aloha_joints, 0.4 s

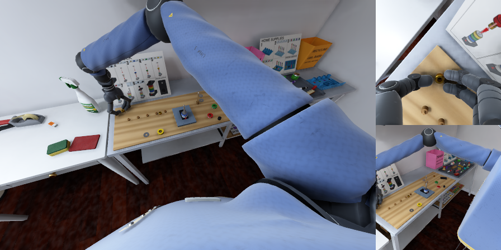R joints 104 -15 -124 65 -60 28 -142, 808 293 17, -1 1 -100, 72 -70 -2, 21, tips 0 -23 159, 15 21 160, -15 21 160. Torso joints 629. Base. Camera 131 -16 637, 59 -13 -79, -21 -98 0
[1.810, -0.265, -2.162, 1.138, -1.042, 0.483, -2.479, 0.14, 0.000, -0.023, 0.159, 0.015, 0.021, 0.160, -0.015, 0.021, 0.160, 0.629, 0.000, 0.000, 0.000]

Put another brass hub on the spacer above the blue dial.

[1.801, -0.264, -2.166, 1.138, -1.036, 0.473, -2.477, 0.13, 0.000, -0.021, 0.159, 0.015, 0.019, 0.160, -0.015, 0.019, 0.160, 0.629, 0.000, 0.000, 0.000]
